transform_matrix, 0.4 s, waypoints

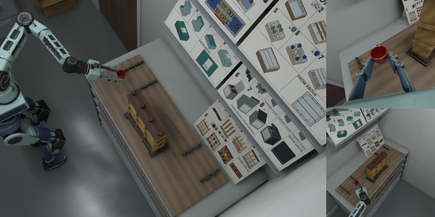R 609 -217 170, 78 -37 -50, -43 -90 0, 47. Base. Camera 220 -1092 1744, 28 32 -90, 83 -55 7
matrix: 0.455 -0.430 0.780 0.609 -0.212 -0.903 -0.374 -0.217 0.865 0.004 -0.502 0.170; gripper: 0.047
base: 0.000 0.000 0.000

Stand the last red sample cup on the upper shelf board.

matrix: 0.493 -0.055 0.868 0.519 -0.023 -0.998 -0.050 -0.332 0.870 0.005 -0.494 0.204; gripper: 0.037
